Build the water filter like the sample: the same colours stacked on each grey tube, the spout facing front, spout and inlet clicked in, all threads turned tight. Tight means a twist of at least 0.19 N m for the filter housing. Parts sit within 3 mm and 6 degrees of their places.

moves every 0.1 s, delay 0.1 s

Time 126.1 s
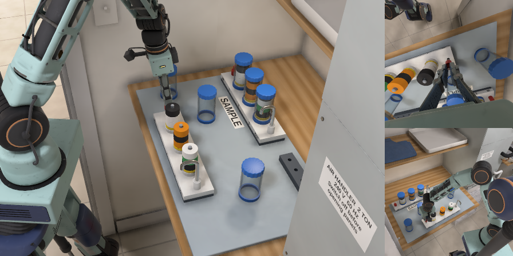C543 R480719521512599503475500597008e452585462

hold
hold
R500505500
R500511500
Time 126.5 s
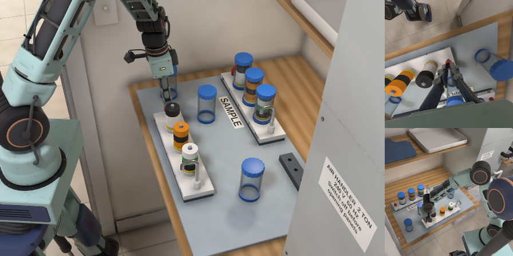C543 R480720521511599503475499597008e452586462

R500515500
R500515500
R500512500
R500513499e507507504
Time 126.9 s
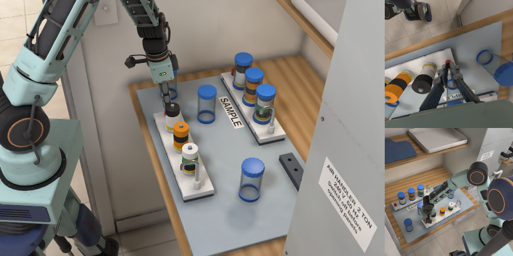C543 R480724521512599504475499597008e453588465

R500513499
hold
R500504500
R500498500
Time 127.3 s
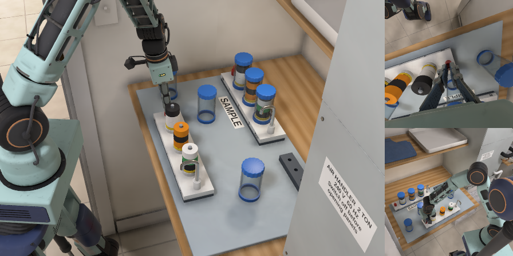C543 R480725521512599504475499597008e454588465

R500497499
hold
hold
R500500500
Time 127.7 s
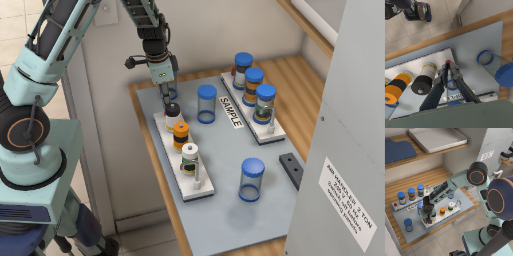C543 R480725521511599504475499597008e454588464

hold
hold
hold
R500500500500500500511
hold
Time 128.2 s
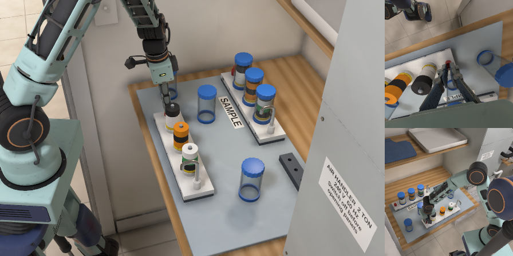C543 R480725521511599504475499597008e454588465

hold
hold
R500497500
R500489499
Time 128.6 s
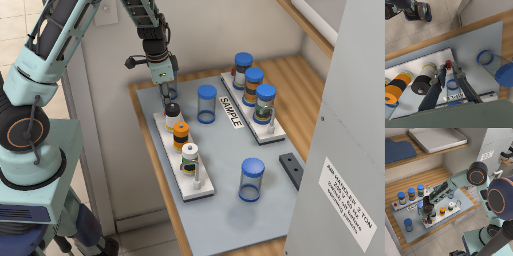C543 R480725521511599504475499597020e454588465

R500478499
R500466499
R500459501500497500500
R500460502499489501500
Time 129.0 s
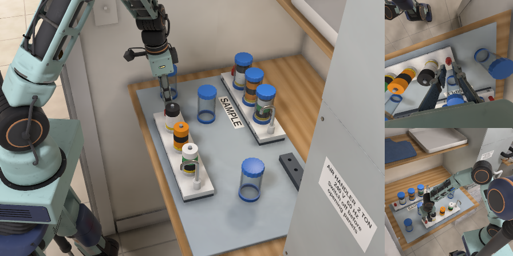C543 R480716521512599504475499597020e451584460

R500467507499478501500
R500479518499465502500
R500489527498455502540
R500496531497451502540
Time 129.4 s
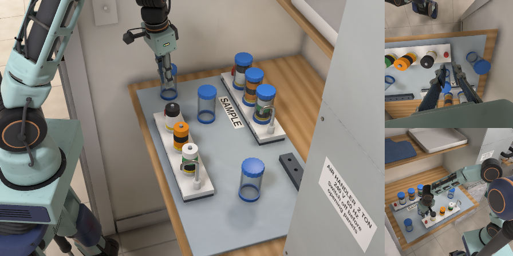C543 R479701525509599506445500584020e449580453

R500498533497449502540e533525509
R500499533498449501540e532528512
R500500532498449501532
R499500532497449500500
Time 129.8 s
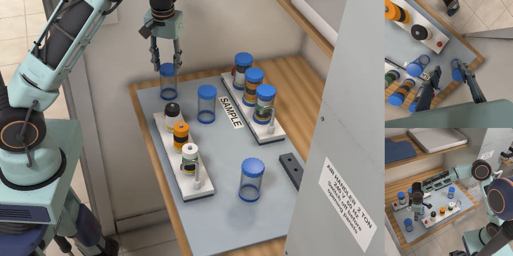C543 R479700539501600506403500523058e462591457

R499503531497450499500
R499508527498453499500
R500512520499460499500
R500514511499473498500
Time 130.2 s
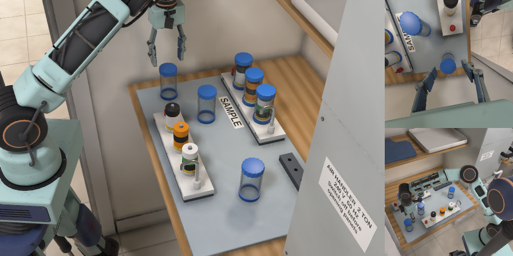C543 R479701552499600501412499452076e470603468

R500513504500485499500
R500507501501493500500
hold
hold
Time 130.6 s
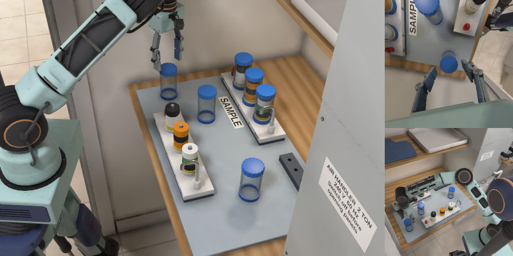C543 R479706555499600500430500429076e472608471

hold
hold
R500513501500501499500
R499525501e505512506
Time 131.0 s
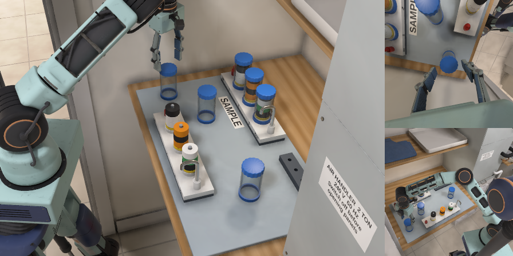C543 R479706555499600501430500429076e472608471

R499520501
R501508500500500500476
R501501499500500500500
R500501500
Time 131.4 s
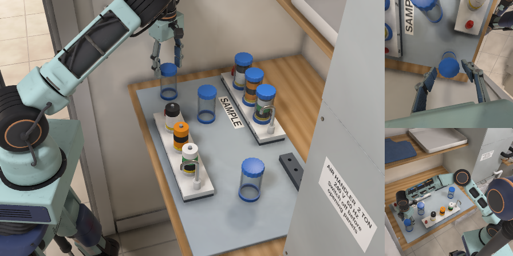C543 R479713555500600500429500430075e473612472

hold
R500500500
hold
R500499500
R500492499500498500500
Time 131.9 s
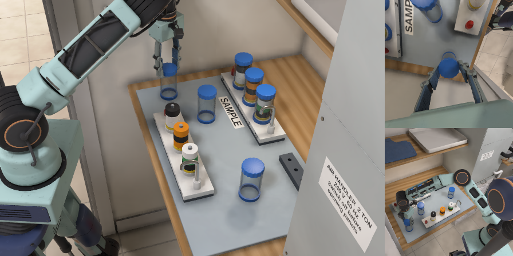C543 R479713555500600500429500430056e474612472

R500483497500493500500
R501472485500484500500
R502465472499475500500
R504463461500470500500
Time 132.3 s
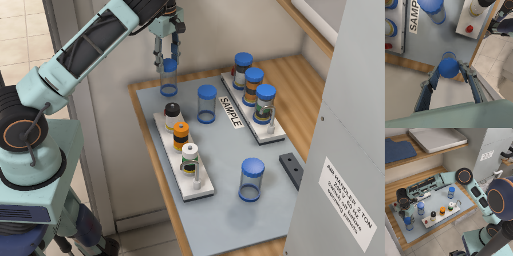C543 R479707552500600500438501421056e473608468

R505465455499468501500e503479453
R505467453499467501500e502482451
R505469453499468501500e499484452
R505469452499468500500e496486452
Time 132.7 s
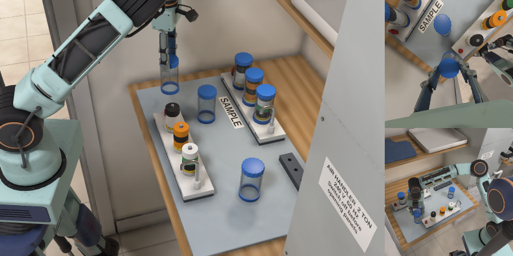C543 R481691534501600501481501402056e473598448

R505470452499467500500e495490452
R504477456499467501500e497496456
R504486461498469501500e500502462
R503499474499477500500
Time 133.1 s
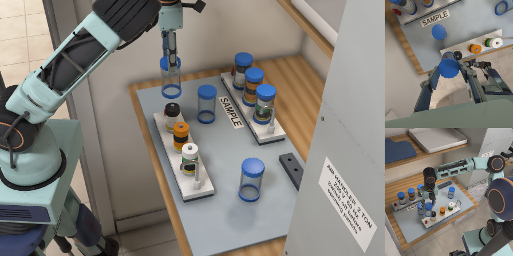C543 R484679514501600501530501405056e471593427

R502510488499486500500
R500509496499493501500
R500503500
R500500500
